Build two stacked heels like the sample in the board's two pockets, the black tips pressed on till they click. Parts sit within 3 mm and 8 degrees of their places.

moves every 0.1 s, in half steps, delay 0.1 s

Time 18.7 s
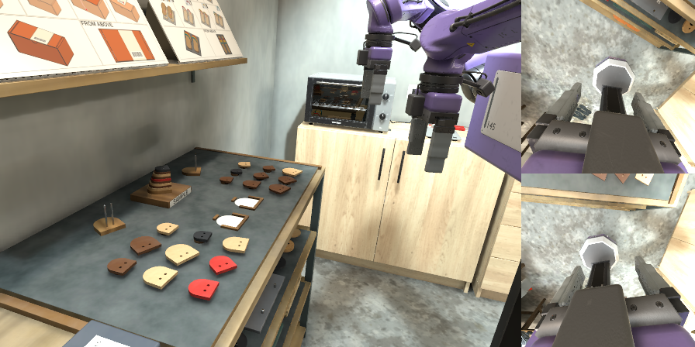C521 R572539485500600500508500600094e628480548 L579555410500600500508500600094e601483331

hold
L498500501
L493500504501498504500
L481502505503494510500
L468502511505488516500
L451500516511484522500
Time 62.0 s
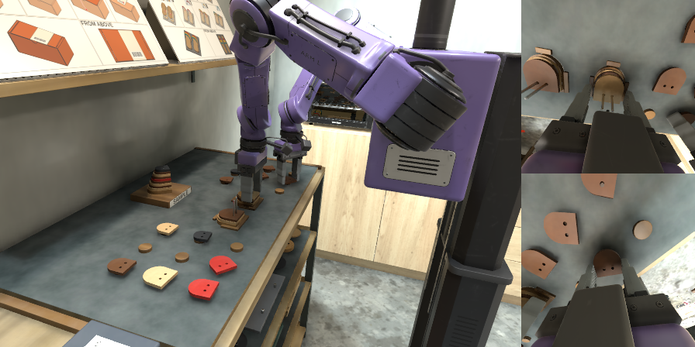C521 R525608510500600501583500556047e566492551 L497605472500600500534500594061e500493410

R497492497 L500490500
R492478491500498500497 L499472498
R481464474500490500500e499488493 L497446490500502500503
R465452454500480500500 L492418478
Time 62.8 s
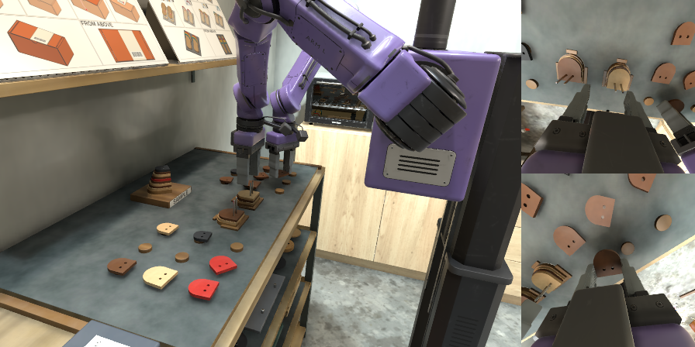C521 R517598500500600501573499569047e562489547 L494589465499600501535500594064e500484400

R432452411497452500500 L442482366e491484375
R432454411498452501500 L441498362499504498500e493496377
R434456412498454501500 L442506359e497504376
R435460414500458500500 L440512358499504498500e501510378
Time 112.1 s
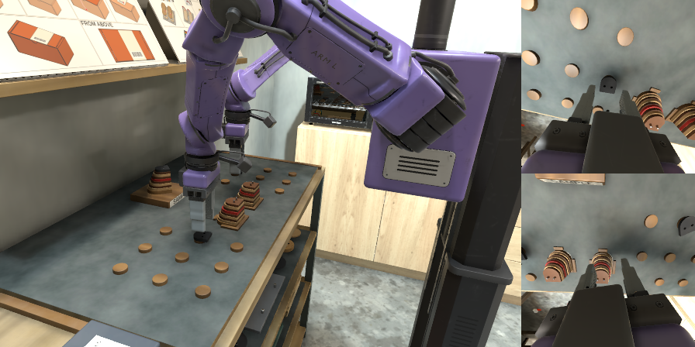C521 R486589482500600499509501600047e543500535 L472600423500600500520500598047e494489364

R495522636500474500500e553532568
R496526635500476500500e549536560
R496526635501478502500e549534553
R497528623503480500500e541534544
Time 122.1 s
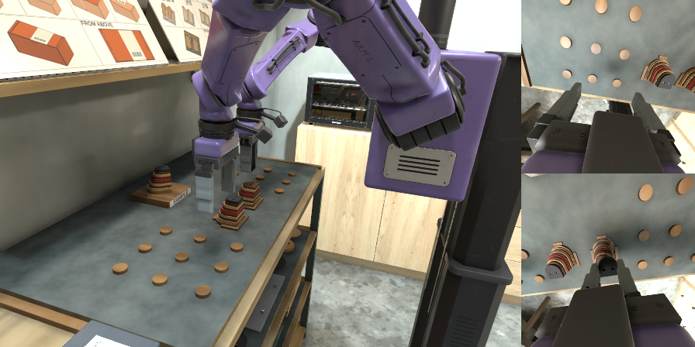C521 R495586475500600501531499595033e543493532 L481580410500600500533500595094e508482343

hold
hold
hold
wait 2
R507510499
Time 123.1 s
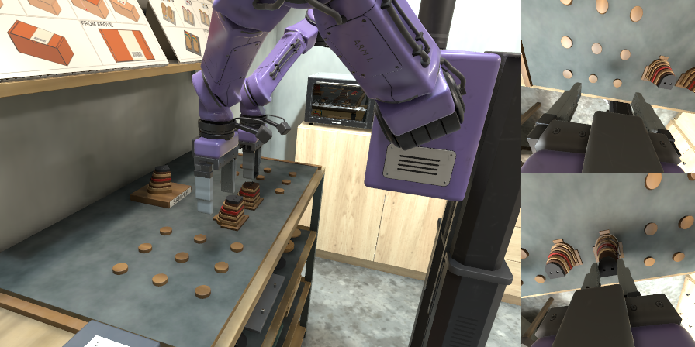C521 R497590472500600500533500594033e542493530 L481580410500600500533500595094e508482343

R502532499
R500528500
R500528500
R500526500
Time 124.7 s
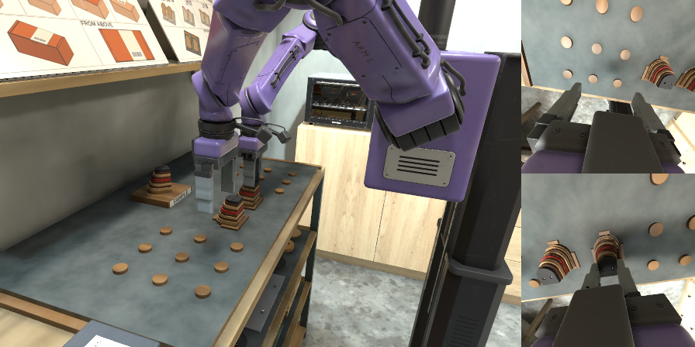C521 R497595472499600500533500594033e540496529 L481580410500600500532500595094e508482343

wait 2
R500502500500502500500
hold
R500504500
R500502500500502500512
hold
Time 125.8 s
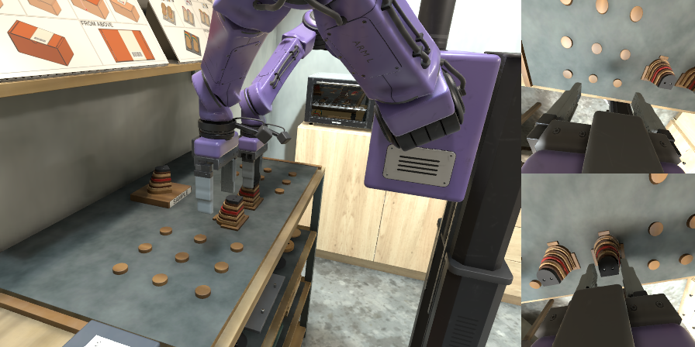C521 R497595472500600500534500594045e540496529 L481580410500600500533500595094e508482343

R507476512500500500519e515492519
R519464533e533484535
R530458556e552476551
R540452578e572474566
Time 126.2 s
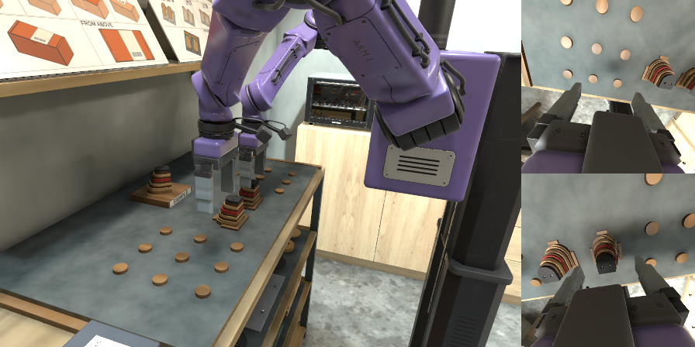C521 R498592474500600500534500594094e542495532 L481580410500600500533500595094e508482343

R548450590e585478573
R550450596500498497500e595482575
R551454598e601490573
R549460592e597498565
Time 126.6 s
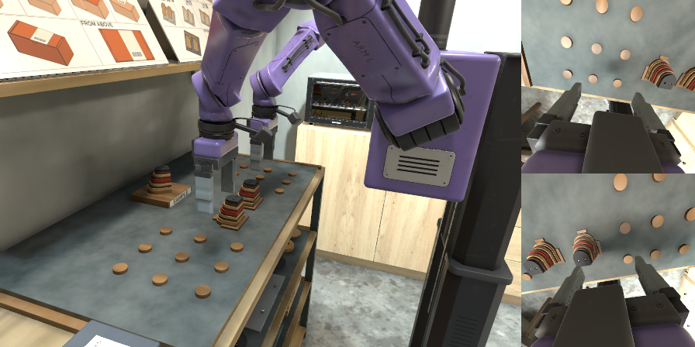C521 R505585487499600500534500594094e555491542 L481580410500600500533500595094e508482343

R547470583e591506558
R538484565
R528498550
R517504530
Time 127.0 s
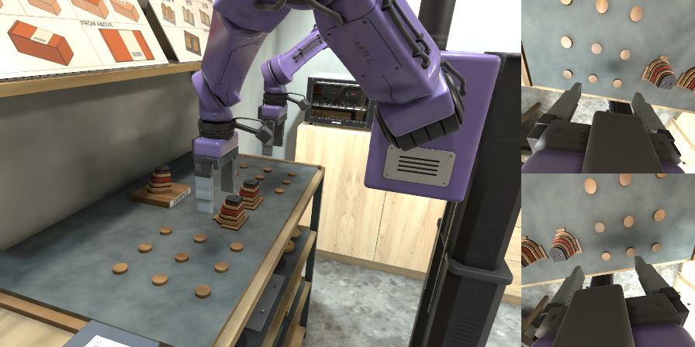C521 R512579500500600500534500594094e569492552 L481580410500600500533500595094e508482343

hold
R502502506
hold
hold
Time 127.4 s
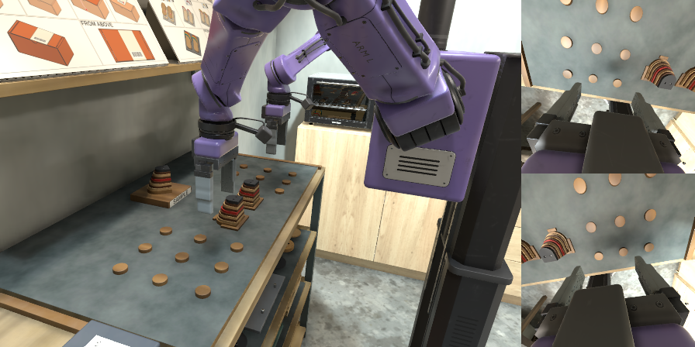C521 R514580504500600500534500594094e573493554 L481580410500600500532500595094e508482343

hold
hold
hold
hold
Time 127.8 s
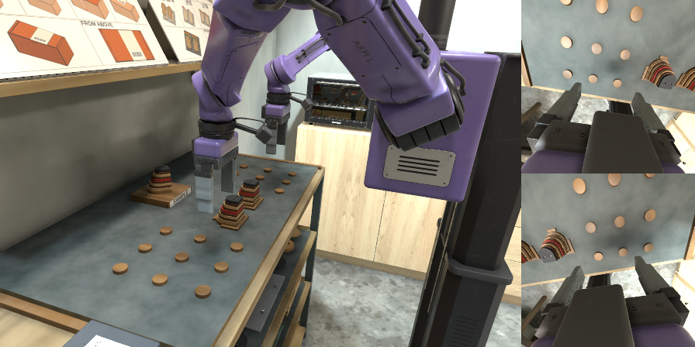C521 R514580504500600500534500594094e573493554 L481580410500600500533500595094e508482343

hold
hold
hold
hold
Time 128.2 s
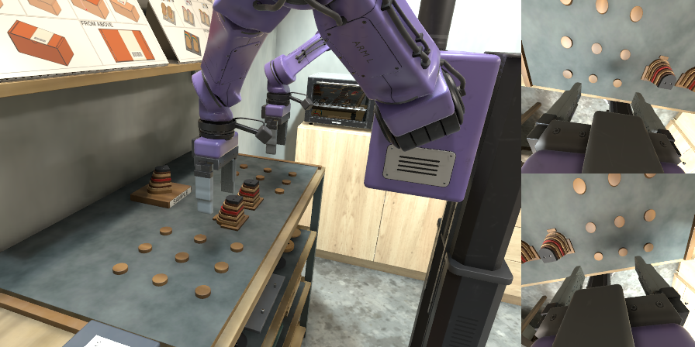C521 R514580504501600500534500594094e573493554 L481580410500600500533500595094e508482343

done
